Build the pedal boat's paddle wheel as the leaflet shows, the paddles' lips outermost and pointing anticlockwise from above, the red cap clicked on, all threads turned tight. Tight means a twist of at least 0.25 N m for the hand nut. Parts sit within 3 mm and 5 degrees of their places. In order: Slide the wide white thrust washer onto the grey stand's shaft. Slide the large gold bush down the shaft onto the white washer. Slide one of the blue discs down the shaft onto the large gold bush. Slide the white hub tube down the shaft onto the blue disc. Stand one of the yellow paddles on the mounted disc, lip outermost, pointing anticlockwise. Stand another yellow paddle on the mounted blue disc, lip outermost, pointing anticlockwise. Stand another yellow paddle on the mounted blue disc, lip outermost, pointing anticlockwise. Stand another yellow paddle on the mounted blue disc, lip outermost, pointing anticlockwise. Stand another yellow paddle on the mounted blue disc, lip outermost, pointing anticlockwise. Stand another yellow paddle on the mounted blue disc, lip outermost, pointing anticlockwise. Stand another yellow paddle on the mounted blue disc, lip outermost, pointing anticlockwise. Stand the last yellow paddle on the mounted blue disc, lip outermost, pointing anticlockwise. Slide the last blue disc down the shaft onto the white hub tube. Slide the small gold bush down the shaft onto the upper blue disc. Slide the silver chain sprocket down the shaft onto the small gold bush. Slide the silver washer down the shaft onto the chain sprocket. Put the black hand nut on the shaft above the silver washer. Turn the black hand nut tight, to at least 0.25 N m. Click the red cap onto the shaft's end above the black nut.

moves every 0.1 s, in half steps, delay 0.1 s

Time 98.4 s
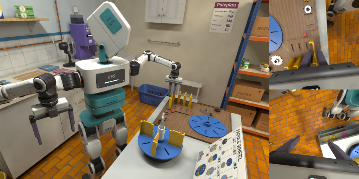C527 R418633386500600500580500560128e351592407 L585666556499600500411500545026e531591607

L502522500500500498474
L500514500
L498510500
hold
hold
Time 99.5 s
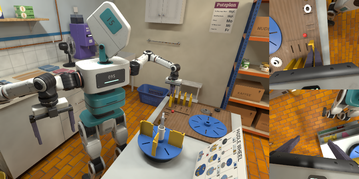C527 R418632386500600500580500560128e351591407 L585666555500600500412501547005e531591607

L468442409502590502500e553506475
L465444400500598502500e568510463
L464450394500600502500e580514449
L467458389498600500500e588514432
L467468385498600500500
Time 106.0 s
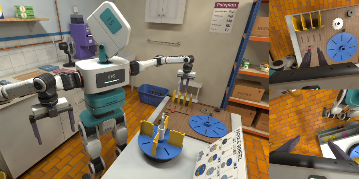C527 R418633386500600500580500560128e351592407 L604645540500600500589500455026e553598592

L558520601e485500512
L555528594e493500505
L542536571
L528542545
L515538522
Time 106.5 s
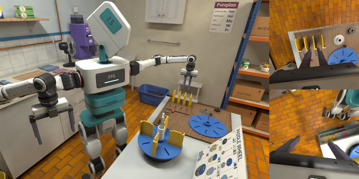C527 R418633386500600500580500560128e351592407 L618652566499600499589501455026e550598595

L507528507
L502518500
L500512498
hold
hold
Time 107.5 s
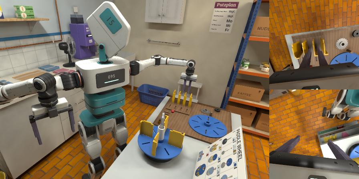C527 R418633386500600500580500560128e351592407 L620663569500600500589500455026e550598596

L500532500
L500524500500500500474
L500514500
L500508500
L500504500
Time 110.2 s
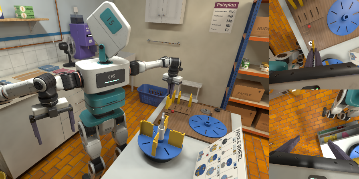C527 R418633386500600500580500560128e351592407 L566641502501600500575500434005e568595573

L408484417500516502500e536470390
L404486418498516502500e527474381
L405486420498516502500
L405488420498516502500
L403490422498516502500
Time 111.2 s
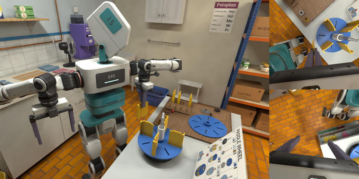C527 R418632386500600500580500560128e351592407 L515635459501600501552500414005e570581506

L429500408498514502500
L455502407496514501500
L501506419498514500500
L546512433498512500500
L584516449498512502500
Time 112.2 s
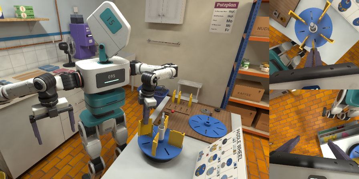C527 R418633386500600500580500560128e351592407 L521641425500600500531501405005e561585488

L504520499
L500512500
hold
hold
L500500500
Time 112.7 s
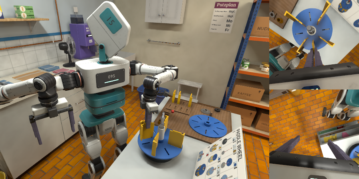C527 R418633386500600500580500560128e351592407 L523646425500600500531500405005e561588489

hold
L500502500
L500518500
L500534498
L500540498
L500536498500500502500
L500526500
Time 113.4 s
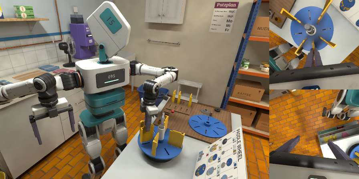C527 R418633386500600500580500560128e351592407 L523652424500600500531500405005e562591489

L500518500
L500512500
L500508500
L500504500
hold
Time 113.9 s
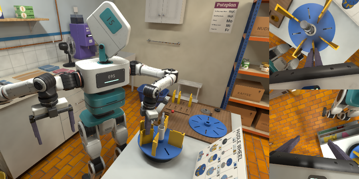C527 R418633386500600500580500560128e351592407 L523657424499600500531500405005e562594489

hold
L500502500500500500518
hold
hold
hold
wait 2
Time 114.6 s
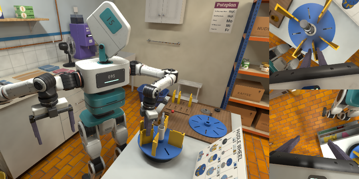C527 R418633386500600500580500560128e351592407 L523658424500600500531500405023e562594489

L500500500
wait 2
L500472500
L502444502
L505430509e504458512
L514432526
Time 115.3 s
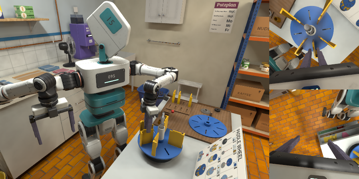C527 R418633386500600500580500560128e351592407 L524650425500600500531500405023e562591489

L529448555500494500500
L545468581500488500503
L555484600502484500500
L559496607502482502500
L561504611502482502500e540508620
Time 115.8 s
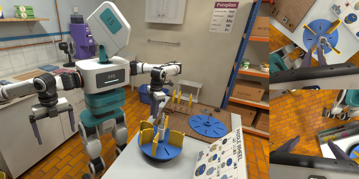C527 R418633386500600500580500560128e351592407 L534639444500600499539499408024e571586505

L563506611502484500500
L563506611502484500500
L563508611502482500500
L563510611502482500500
L561510611502482500500
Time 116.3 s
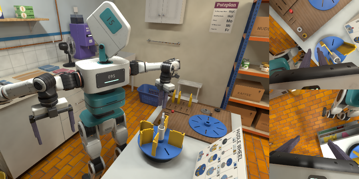C527 R418633386500600500580500560128e351592407 L551641474500600499554499416026e577590540

L563508611502482500500
L563506611502484500500
L563506611502484500500
L563506609502482500500
L563506609502482500500
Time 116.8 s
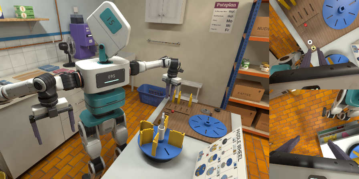C527 R418633386500600500580500560128e351592407 L568643504500600499567499426026e568595574

L563506609502482500500e439518577
Re500498500 L563506609502482500500e440520564
L563508609502484500500e444518552
L563510609502484500500e446498548
Re498498502 L561514609502482498500e447478541
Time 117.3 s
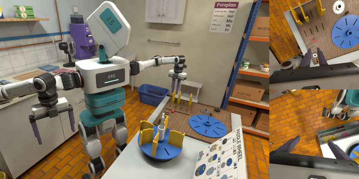C527 R418632386500600500580500560128e351592407 L585645534499600499578500437026e551600595

L562514607502482498500e456480530
L564516606502482498500
L564520606502484498500
L560524603502484498500
L549532584502488498500
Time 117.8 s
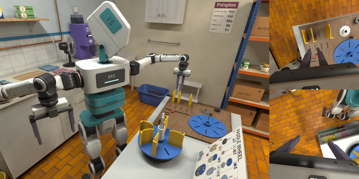C527 R418633386500600500580500560128e351592407 L602649563499600499587500451026e540596602

L536538560
L522536531502498498500
L510530511
L504520499
L502512498
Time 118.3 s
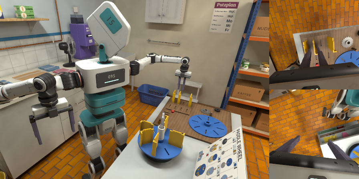C527 R418633386500600500580500560128e351592407 L609658575500600500589500455026e539596603

L500506498
L500502500
hold
hold
L500518500
L500538500e500512502
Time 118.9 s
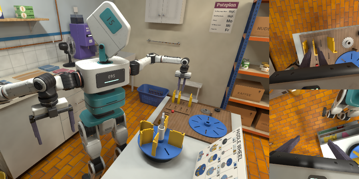C527 R418633386500600500580500560128e351592407 L609659575500600500589500455026e539596603

L500544500500498500500e500510500
L500540500
L498532500
L500522500500500500474
L500516500
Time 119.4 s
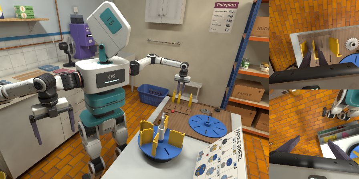C527 R418633386500600500580500560128e351592407 L609669575500600500590500455026e539597603

L500510500
hold
hold
hold
L500500502
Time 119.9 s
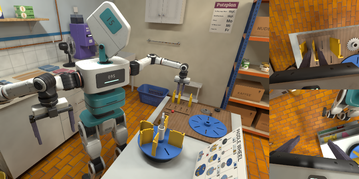C527 R418633386500600500580500560128e351592407 L609672575500600500590500455026e539597603

hold
hold
hold
L499476496
L496452486500498500500
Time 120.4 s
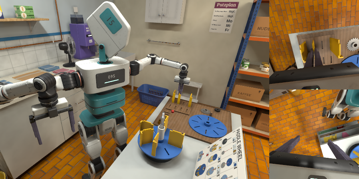C527 R418633386500600500580500560128e351592407 L609671575500600500590500455005e539597603

L487452459500494500500
L477462430500490500500
L472470407500488502500e522502487
L468472391500486502500e532506480
L464474384498484500500e539504475
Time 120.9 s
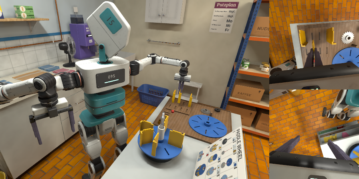C527 R418632386500600500580500560128e351592407 L603660558500600500593500463005e541596602

L463474384498484500500e542504468
L465472386498484502500
L465472386498482502500
L465470386500482502500
L465470386500484500500
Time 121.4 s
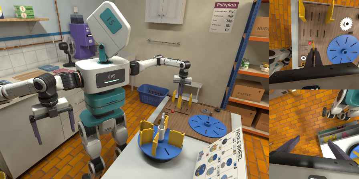C527 R418633386500600500580500560128e351592407 L594653527500600500598500478005e554597592

L465468386498484500500
L463466388498484500500
L465462388498484500500
L465460388498484500500
L465458390500482502500e538480394
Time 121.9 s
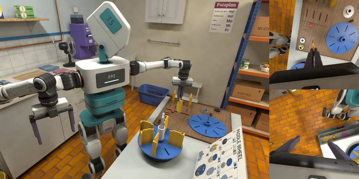C527 R418633386500600500580500560128e351592407 L584643496500600500600500493005e570596570

L466454392500482500500e530474391
L468452391498484500500
L466452392498484500500e508460396
L466450394500484500500e497442398
L466448394500484498500e485432401
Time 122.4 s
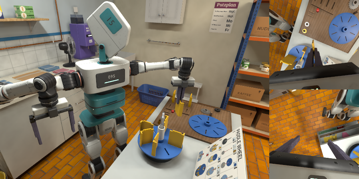C527 R418633386500600500580500560128e351592407 L575630466499600501600501509005e577588539

L464452392498484498500e475436402
L464456392498484498500e468454397
L463460390498484500500e460466394
L461466388498484500500e450472394
L457476389498486498500e439478393
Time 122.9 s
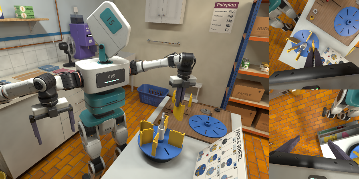C527 R418633386500600500580500560128e351591407 L564618436499600501597500525005e570574510

L453490391498490498500e430486398
L459520405
L466550426
L478584456
L487606481498500500500
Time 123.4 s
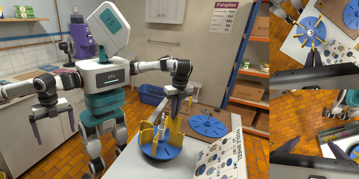C527 R418633386500600500580500560128e351592407 L553623411500600501595500531005e553572485

L493600495
L496580499e517534508
L498554500
L500534502
L500520502
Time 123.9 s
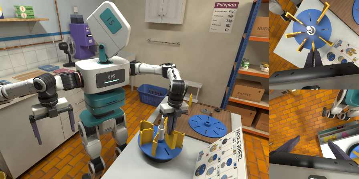C527 R418633386500600500580500560128e351592407 L552644410500600500595500531005e557583484

L500512500
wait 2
L500500500
hold
L500502500
L498518500
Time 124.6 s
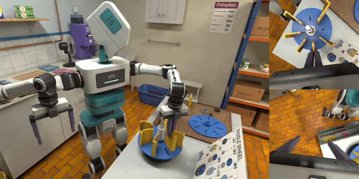C527 R418633386500600500580500560128e351592407 L552647410500600500595500531005e557585485

L498536500
L500540500
L500534500
L498526500
L500518500
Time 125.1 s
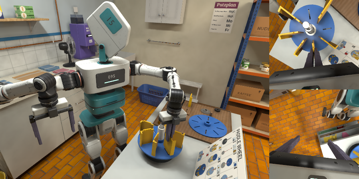C527 R418633386500600500580500560128e351592407 L551655410500600500595500531005e558589485

L502512500
L500510500
hold
hold
L500502500500502500518
hold
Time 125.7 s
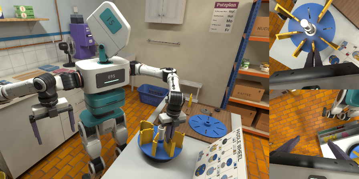C527 R418633386500600500580500560128e351592407 L551658410500600500595500531005e558591485

hold
hold
L500500500
hold
hold
L500472500
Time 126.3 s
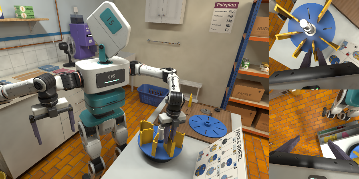C527 R418633386500600500580500560128e351592407 L551658410500600500595500530023e558591485

L500444502e499470506
L506430511e502458512
L513432524
L529448555500504500500
L543466581500510500503
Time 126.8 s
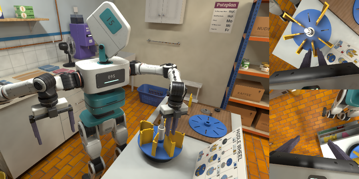C527 R418633386500600500580500560128e351592407 L553645413500600500595500530023e559583487

L554484602500514502500
L555496610500516502500
L557504613502518500500e545508611
L557506613502518500500e533504613
L557508613502518502500
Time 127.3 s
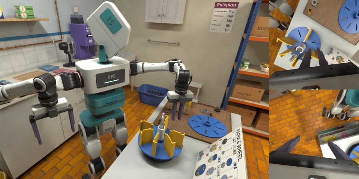C527 R418633386500600500580500560128e351592407 L566640439500600499598500517026e573583514

L558510615502518502500
L559508613502516500500
L559508613502516500500
L557508611502518500500
L557506611502518500500
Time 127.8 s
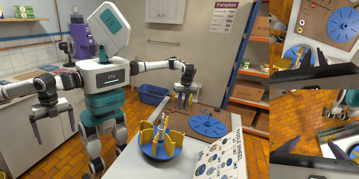C527 R418633386500600500580500560128e351592407 L582642470500600499600500501026e577588544

L557506611502516500500
L557506611502516500500
L559506613502516500500
L559506611502518500500
L557506611502518500500
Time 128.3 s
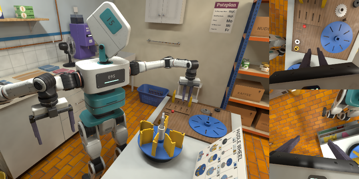C527 R418633386500600500580500560128e351592407 L598644501500600499599500485026e570594569

L557506611502516500500
L559508611502516498500
L559512611502518498500
L559514611502518500500
L559516609500518500500
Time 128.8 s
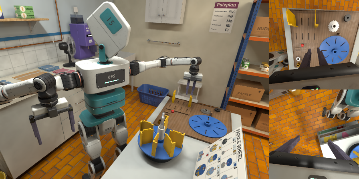C527 R418633386500600500580500560128e351592407 L614646531500600500595500469026e562597582

L557520608500516498500
Re500500498 L554524604502516498500e493508507
L545530585502512498500
L536538560502506498500
L519538534
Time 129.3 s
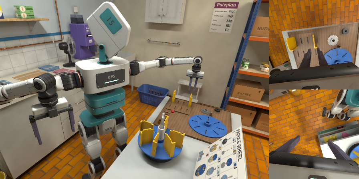C527 R418633386500600500580500560128e351592407 L628652559499600499590500456026e560599586

L508530511
L502520502
L502512500
hold
hold
